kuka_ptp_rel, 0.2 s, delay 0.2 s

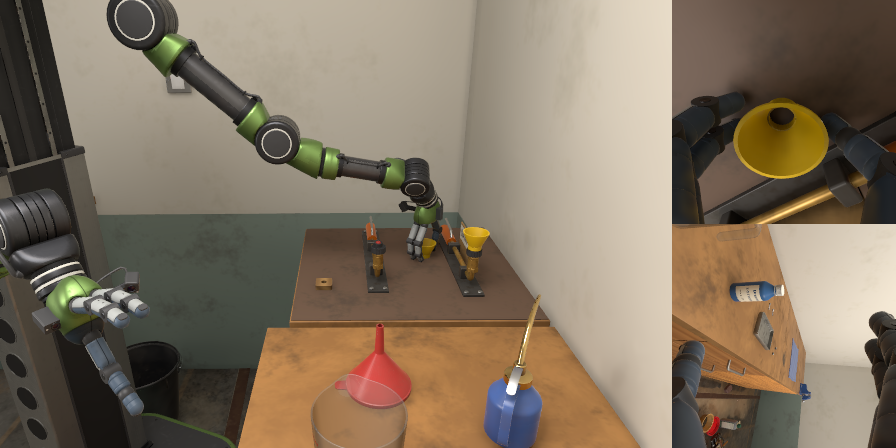R joints 15 -20 137 -1 -81 0, 487 -342 234, 93 -27 -24, 23 -7 97, 126, tips 0 -75 146, 12 74 147, -12 74 147. L joints 24 40 39 -34 -54 -120, 647 525 17, 0 0 -100, 35 94 0, 59, tips 0 38 145, 12 -39 146, -12 -38 146. Torso joints 682. Base. Camera 876 -668 582, -35 86 -38, 93 38 -1

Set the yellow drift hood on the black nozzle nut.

L: PTP_REL {A1 0.00, A2 0.02, A3 -0.06, A4 -0.01, A5 0.02, A6 0.02}
L: GRIP(44.2)
L: SET_thumb({thumb_x 0.0, thumb_y -3.2, thumb_z 0.0})
L: SET_index({index_x 0.0, index_y 2.7, index_z -0.1})
L: SET_middle({middle_x 0.0, middle_y 2.7, middle_z 0.0})
